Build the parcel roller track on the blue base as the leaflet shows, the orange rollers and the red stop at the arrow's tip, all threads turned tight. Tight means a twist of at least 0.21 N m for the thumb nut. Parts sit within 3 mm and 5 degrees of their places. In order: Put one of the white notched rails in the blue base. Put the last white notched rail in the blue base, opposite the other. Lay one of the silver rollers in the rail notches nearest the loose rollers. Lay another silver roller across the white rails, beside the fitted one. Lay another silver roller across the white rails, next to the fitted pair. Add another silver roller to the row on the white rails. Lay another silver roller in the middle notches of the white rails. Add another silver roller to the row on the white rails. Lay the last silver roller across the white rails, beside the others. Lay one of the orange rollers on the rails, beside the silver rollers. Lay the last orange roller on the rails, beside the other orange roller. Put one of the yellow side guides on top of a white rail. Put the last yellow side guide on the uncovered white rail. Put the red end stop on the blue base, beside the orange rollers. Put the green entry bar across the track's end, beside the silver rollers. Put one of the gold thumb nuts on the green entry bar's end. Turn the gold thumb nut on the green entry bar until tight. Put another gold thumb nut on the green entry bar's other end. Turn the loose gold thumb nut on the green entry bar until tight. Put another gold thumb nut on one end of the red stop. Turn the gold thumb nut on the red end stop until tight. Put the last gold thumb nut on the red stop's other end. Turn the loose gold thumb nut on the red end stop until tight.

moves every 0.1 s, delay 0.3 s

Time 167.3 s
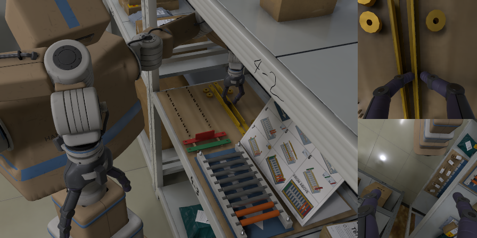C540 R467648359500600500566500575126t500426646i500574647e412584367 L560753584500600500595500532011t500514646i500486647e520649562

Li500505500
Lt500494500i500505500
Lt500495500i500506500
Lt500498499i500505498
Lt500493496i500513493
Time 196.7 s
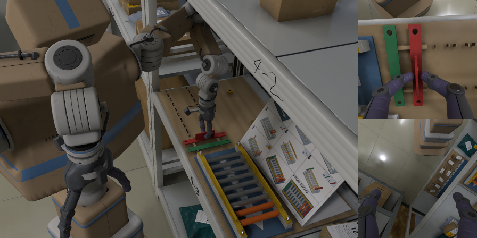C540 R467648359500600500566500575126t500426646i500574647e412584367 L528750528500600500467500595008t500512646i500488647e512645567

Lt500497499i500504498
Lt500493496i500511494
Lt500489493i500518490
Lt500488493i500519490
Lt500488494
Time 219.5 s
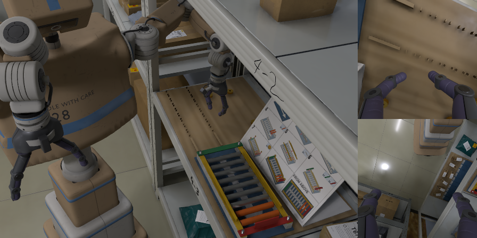C540 R439648378500600500578500563126t500426646i500574647e387584395 L539740558499600500428500569039t500528646i500472647e501642586

L496505552501487499500
L497504547501489499500
L497503538501491499500
L498502529500492500500
L498501521500494500500
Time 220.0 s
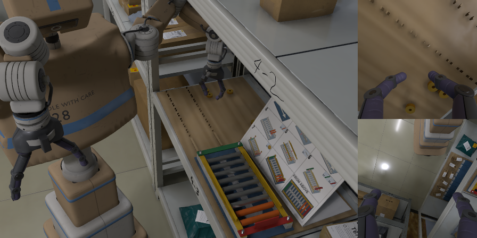C540 R439648378500600500577500563126t500426646i500574647e387584396 L537744588500600500412500548039t500528646i500472647e493642588

L499500514501496499500
L498499507
L498498503
L499498501500500500500
hold
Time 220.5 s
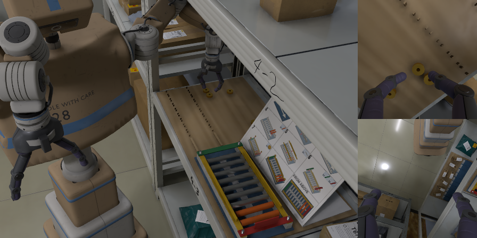C540 R439648378500600500577500563126t500426646i500574647e387584396 L537745600500600500408500538039t500528646i500472647e493643588

hold
L498505499
L498512499
L498518500
L499520500
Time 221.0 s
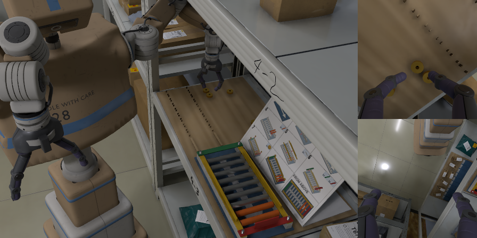C540 R439648378500600500577500563126t500426646i500574647e387584396 L537745601500600500408500538039t500528646i500472647e494643588

L499515500
L499509500
hold
hold
hold
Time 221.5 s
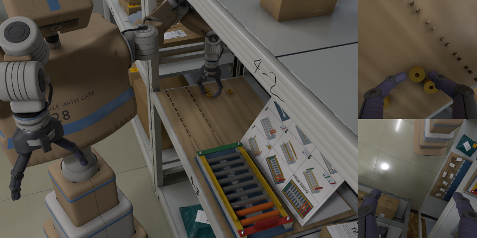C540 R439648378500600500577500563126t500426646i500574647e387584396 L536754601500600500408500538039t500528646i500472647e496649587

hold
Lt500494500i500505500
hold
Lt500494500i500506500
Lt500494500i500506500
Lt500494500i500505500
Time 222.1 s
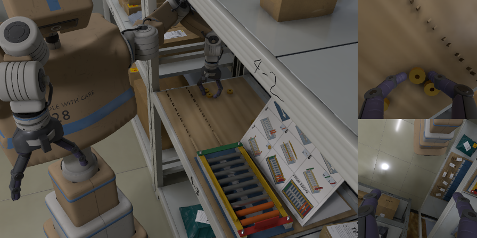C540 R439648378500600500577500563126t500426646i500574647e387584396 L536755601500600500408500538032t500524647i500476647e496649587

L499499499500500500500t500498499i500502499
Lt500495497i500508497
Lt500490496i500514495
Lt500488496i500517494
hold
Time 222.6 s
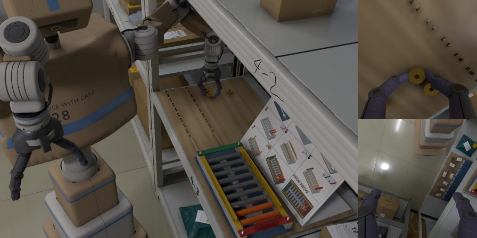C540 R439648378500600500577500563126t500426646i500574647e387584396 L536755600500600500408500538025t500521646i500479647e496649587

Li500517494
hold
L499495500
L499490500
L498483496
L497476489500502500500e491487504
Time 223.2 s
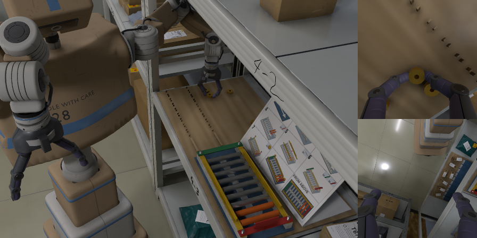C540 R439648378500600500577500563126t500426646i500574647e387584396 L536755600500600500408500538023t500519646i500480646e496649587

L495476474500504500500e489489502
L493483457500506500500
L492490445500507500500
L492491438500508500500
L491491435499509501500
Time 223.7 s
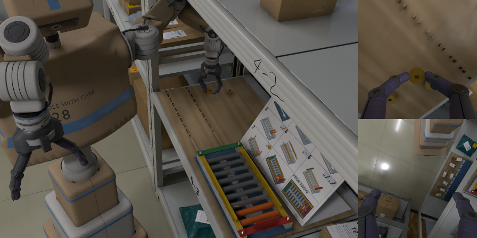C540 R439648378500600500578500563126t500426646i500574647e387584395 L536746593500600500409500542023t500519646i500480646e491643589

L491491434499509501500
L491491435499509500500e527506491
L491492436499509500500e535506486
L491492435499509500500e545506479
L491492435499510501500e554502468
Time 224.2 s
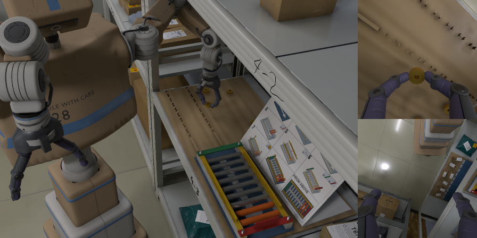C540 R439648378500600500578500563126t500426646i500574647e387584395 L532742560500600501417499555023t500519646i500480646e499643587

L491492435499510501500
L490494438499508501500
L491496444500506500500
L492498451500506500500
L493500459499505500500
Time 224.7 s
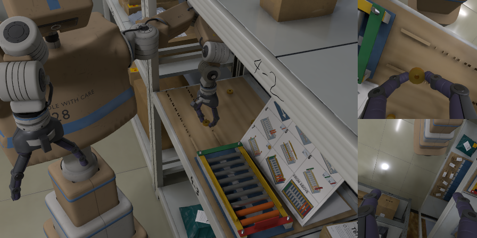C540 R439648378500600500577500563126t500426646i500574647e387584395 L528738526500600501427500569023t500519646i500480646e526646569

L494502467499504500500
L496504479499503500500
L498505489
L498504495
hold
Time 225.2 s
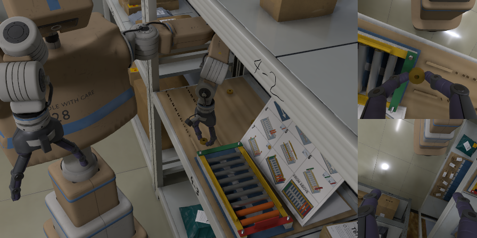C540 R439648378500600500577500563126t500426646i500574647e386584395 L526739503500600501434500575023t500519646i500480646e541650548

L499499500500500500500
hold
hold
L498498500
L496498498
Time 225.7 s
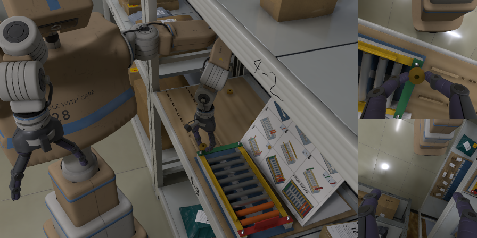C540 R439648378500600500577500563126t500426646i500574647e386584395 L525741501500600500435500576023t500519646i500480646e541650546

L495499497
L495499497
L495499497
L495499497
L495499498
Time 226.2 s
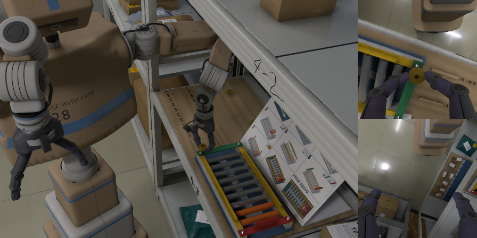C540 R439648378500600500577500563126t500426646i500574647e387584395 L524741500500600500434500576023t500519646i500480646e542651544

L497499499
L498500500
L499502500
L498502500
L498502500
